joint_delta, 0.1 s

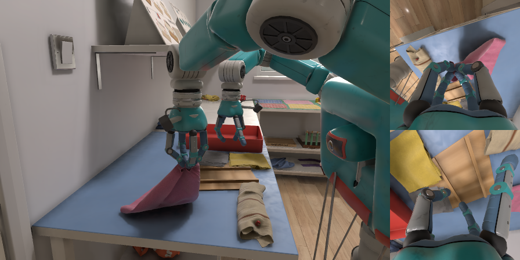R joints 112 70 -96 121 108 -75 42, 403 -218 129, 0 1 -100, 89 46 1, 27, tips 0 -20 123, 92 0 112, 0 20 123, -95 0 110. L joints 121 42 -102 88 -59 75 89, 492 97 157, 0 0 -100, 89 46 0, 4, tips 0 8 119, 8 0 120, 0 -9 120, -8 0 120. Torso joints 296. Base. Camera 405 646 371, 12 -96 -24, -99 -13 0

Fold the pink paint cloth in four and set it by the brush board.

Rt500500500i504500496m500500500r498500498 L526508509503521528521496t500487492i477500484m500523485r523500484 B500500500
